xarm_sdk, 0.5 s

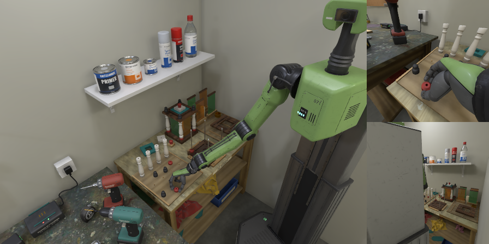R 525 -351 28, 39 29 -87, 60 -80 1, 27, tips 15 26 124, 24 67 125, 6 69 125, -10 40 66. Base. Camera 804 411 1067, -34 -74 -58, -89 45 -5
arm.set_servo_cartesian([525.3, -351.0, 27.6, 179.6, -29.3, 37.3])
arm.set_gripper_position(242)
arm.move_thumb(15.5, 25.6, 124.2)
arm.move_index(24.1, 67.3, 125.0)
arm.move_middle(6.4, 68.6, 125.2)
arm.move_ring(-10.2, 40.0, 65.7)
base.move(0.0, 0.0, 0.0)

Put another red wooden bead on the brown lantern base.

arm.set_servo_cartesian([523.6, -349.3, 24.9, 180.0, -29.1, 36.9])
arm.set_gripper_position(66)
arm.move_thumb(15.6, 30.5, 123.5)
arm.move_index(23.2, 64.3, 125.2)
arm.move_middle(6.7, 64.7, 124.3)
